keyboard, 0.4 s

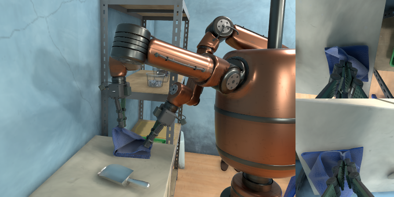R 17 446 969, -48 88 -1, 12 5 -99, 4. L -102 371 1006, 9 99 -9, 41 4 91, 4. Camera 1296, 1 24 97, 100 -4 0

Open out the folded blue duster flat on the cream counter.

R> a36 r67 w26 i9 q11 j6 z2 L> a25 r43 s24 k1 q3 j3 z2
